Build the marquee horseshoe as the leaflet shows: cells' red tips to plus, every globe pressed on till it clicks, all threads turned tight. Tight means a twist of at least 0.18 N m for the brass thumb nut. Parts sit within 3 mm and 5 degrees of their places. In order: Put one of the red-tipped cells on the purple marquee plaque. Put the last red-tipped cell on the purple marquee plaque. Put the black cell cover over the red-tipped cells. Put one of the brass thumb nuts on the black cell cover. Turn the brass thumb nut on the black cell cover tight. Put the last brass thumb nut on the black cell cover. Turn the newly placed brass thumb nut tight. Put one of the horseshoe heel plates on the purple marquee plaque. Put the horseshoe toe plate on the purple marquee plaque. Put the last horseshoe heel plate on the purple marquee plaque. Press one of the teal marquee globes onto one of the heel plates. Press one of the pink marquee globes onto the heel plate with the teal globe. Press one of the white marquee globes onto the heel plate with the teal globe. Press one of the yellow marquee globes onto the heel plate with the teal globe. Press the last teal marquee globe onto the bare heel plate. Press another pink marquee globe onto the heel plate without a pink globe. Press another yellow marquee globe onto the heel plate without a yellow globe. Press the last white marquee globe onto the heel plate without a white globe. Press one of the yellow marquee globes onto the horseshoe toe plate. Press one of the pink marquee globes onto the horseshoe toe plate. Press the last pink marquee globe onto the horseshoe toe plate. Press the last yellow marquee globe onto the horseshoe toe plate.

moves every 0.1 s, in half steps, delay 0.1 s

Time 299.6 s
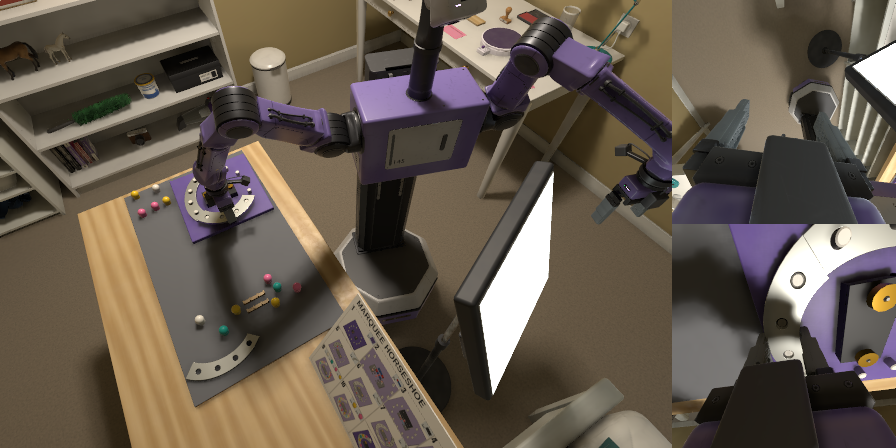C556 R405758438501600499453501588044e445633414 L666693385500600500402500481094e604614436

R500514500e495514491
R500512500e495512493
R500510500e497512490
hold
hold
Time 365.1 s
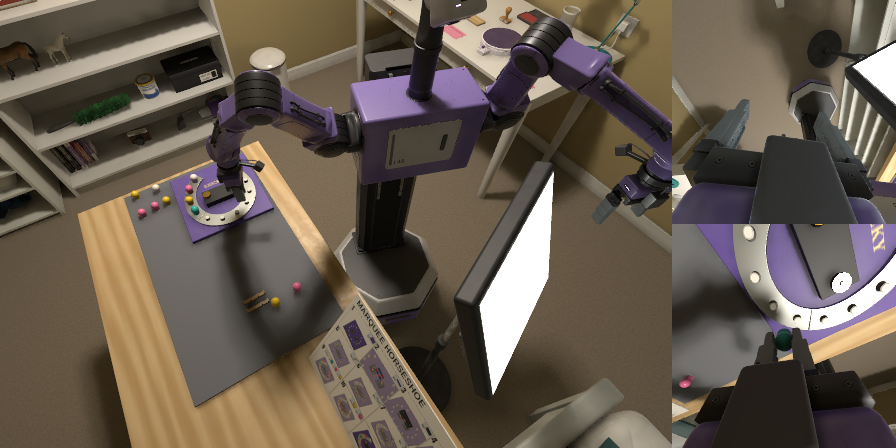C556 R418743448500600499485501599024e459623413 L666693385500600500402500481094e604615436

R500538593e426556507
R500546565e434556504
R499544536e451548499
R501534518e469534497
Re485520496
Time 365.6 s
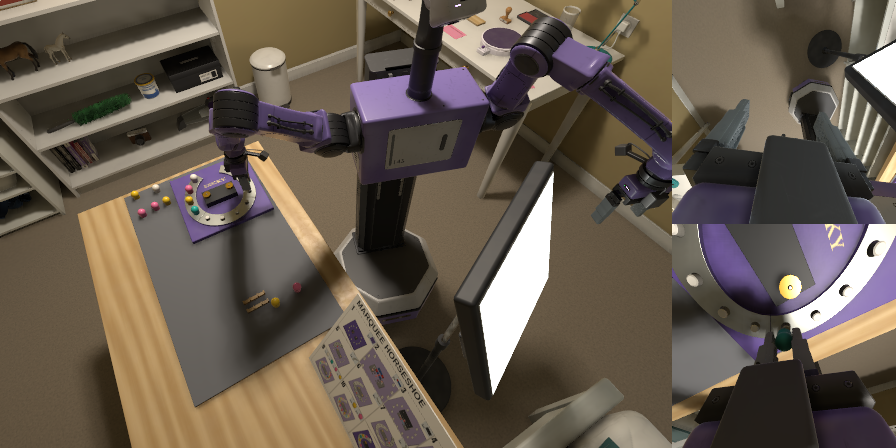C556 R418750464501600500485500599024e445633414 L666693385500600500402500481094e604614436

R500508502
hold
hold
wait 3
R502502500
R502504500
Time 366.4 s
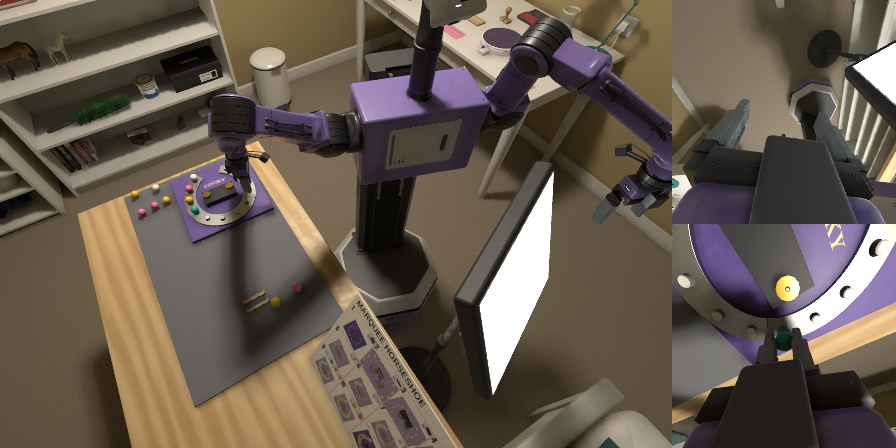C556 R418753465500600500485500599024e443636414 L666693385500600500402500481094e604615436

R502510500
R502514500
R500518500
R500520500
R500520500
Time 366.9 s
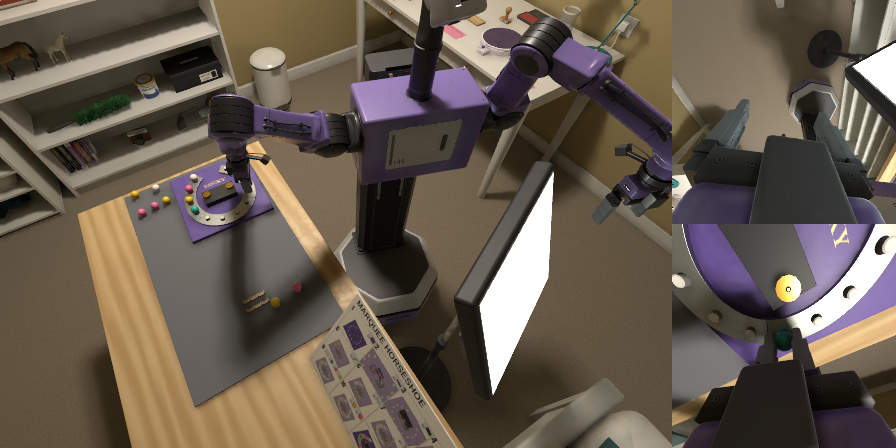C556 R418755465500600500485500599024e442637414 L666693385500600500402500481094e604615436

R500520500
R500518500
R500522500e488518498
R500522500e489518496
R500520500e491516495
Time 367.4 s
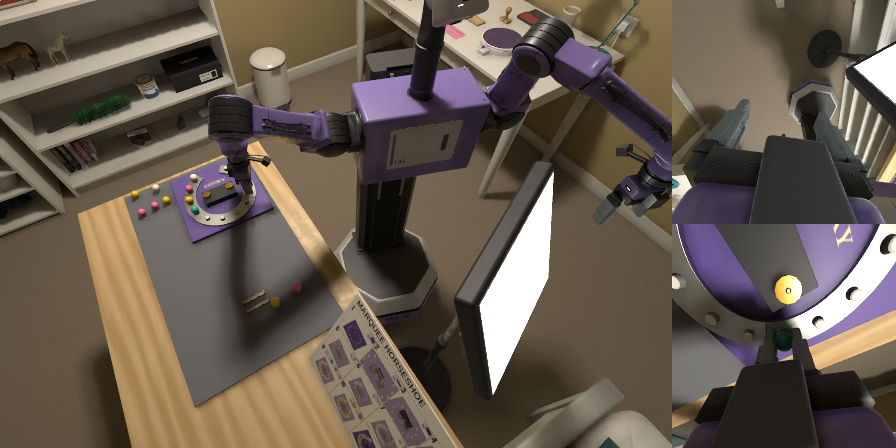C556 R418757465499600500485500599024e440638415 L667694385499600500402499481094e604614436

R500512500e497512494
R500502500e502508490
R500498500e504506489
R500496500
hold
